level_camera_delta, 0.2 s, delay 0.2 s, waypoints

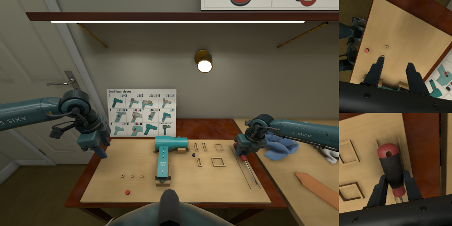R 368 515 328, 0 100 0, 100 0 -1, 31. L -248 376 256, 1 100 0, -20 0 98, 44. Base. Head 0 38. Camera 1290, 0 61 79, 100 0 0

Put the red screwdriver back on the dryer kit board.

R501506500500499501469 L500499500 B500500500
